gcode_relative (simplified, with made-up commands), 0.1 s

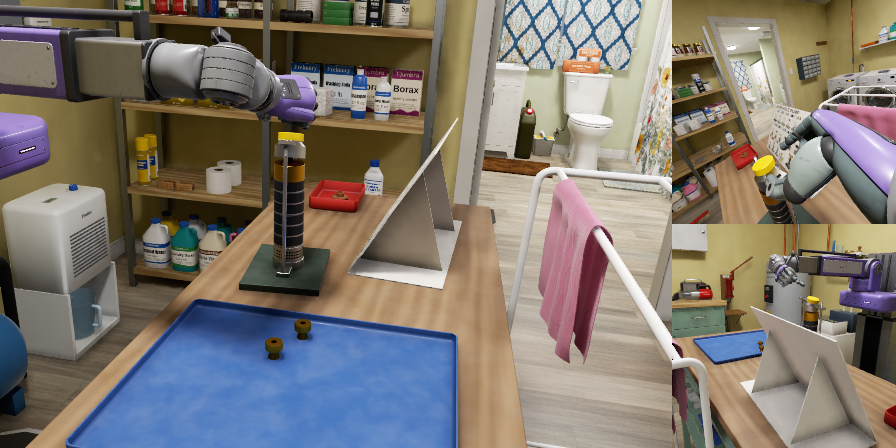R 634 138 334, -34 75 -56, 83 52 19, 22, tips 16 17 122, 16 72 123, 6 36 86, -8 31 77, -18 32 70. Base. Camera 908 -838 503, -17 92 -34, 98 19 5

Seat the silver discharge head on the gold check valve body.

G91 G1 X-0.4 Y3.8 Z2.5 A-3.2 B-2.3 C1.3 S26.4
M100 (thumb) -0.3 1.7 0.2
M100 (middle) 0.0 1.0 0.8
